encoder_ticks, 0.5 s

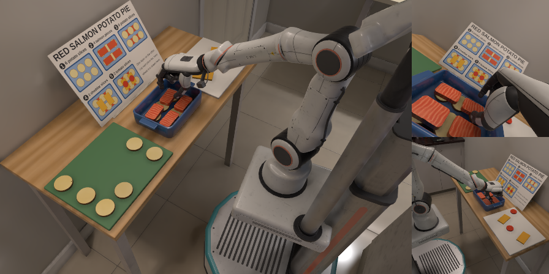R joints 26 -10 136 80 24 -103, 564 -123 64, 30 4 -95, 95 -7 30, 26, tips 21 34 177, 22 100 178, 9 62 105, -14 57 94, -30 55 84. Torso joints 391. Base. Camera 97 678 909, 23 -59 -77, -92 -39 3
2345,1939,3601,2963,2318,874,26,21,34,177,22,100,178,9,62,105,-14,57,94,-30,55,84,391,0,0,2048

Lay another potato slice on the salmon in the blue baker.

2308,1969,3487,2600,2586,920,18,21,38,177,21,93,178,8,62,105,-15,57,94,-30,55,84,391,0,0,2048
